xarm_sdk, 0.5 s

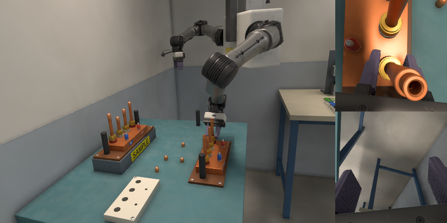R 308 -398 322, 0 0 -100, 0 -100 0, 94. L 321 261 78, 39 51 -76, 80 -60 0, 30. Base. Camera 675 1197 519, -16 -94 -30, -98 19 -8
right.set_servo_cartesian([308.4, -398.1, 322.4, -180.0, 0.0, 0.0])
right.set_gripper_position(850)
left.set_servo_cartesian([320.8, 261.0, 77.7, 179.6, -40.1, 53.4])
left.set_gripper_position(274)
base.move(0.0, 0.0, 0.0)

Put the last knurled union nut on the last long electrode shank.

right.set_servo_cartesian([308.3, -398.6, 322.8, -180.0, 0.0, 0.0])
left.set_servo_cartesian([319.9, 261.1, 75.6, 179.4, -40.2, -12.0])
left.set_gripper_position(0)
base.move(0.1, -0.2, 0.0)
